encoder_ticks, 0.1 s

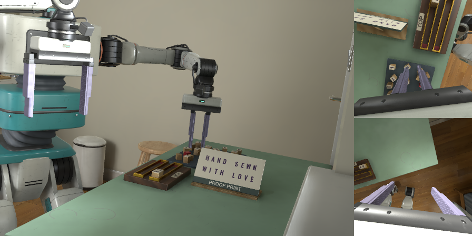R joints 111 37 -91 105 -71 97 -111, 417 -141 227, 0 0 -100, 0 -100 0, 128. L joints 94 86 -97 117 -91 87 -15, 359 412 82, 0 -1 -100, -71 -70 0, 30. Torso joints 299. Base. Camera 1331 -632 418, -71 68 -17, 68 73 11
3306,2469,1013,3242,1241,3148,785,128,3122,3030,944,3380,1015,3039,1883,30,299,0,0,2048

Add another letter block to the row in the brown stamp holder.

3306,2468,1013,3242,1240,3148,785,128,3107,3110,955,3345,1005,3038,1824,30,299,0,0,2048
